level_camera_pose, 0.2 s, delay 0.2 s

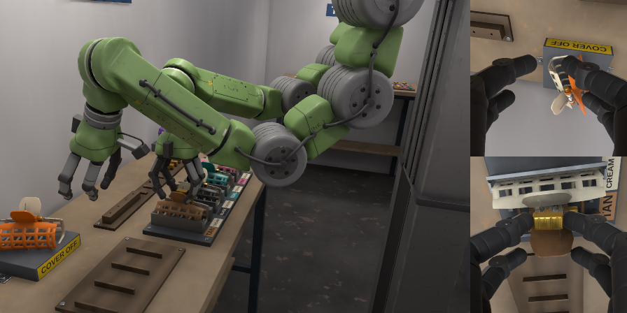R -113 387 786, 0 100 0, 94 0 -34, 23, tips 18 -20 147, 18 20 147, -18 29 147, -18 -29 147. L -259 313 656, -29 92 25, -25 17 -95, 20, tips 19 18 147, 18 -18 147, -18 -40 147, -18 41 147. Base. Camera 1333, 2 35 94, 100 -4 0
R472597446500600500594500466023t500500500i500500500m500500500r500500500 L435578414471592525475517405020t500500500i500500500m500500500r500500500 B500500500

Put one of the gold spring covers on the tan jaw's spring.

R472598446500600500594500465009t500504499i500495498
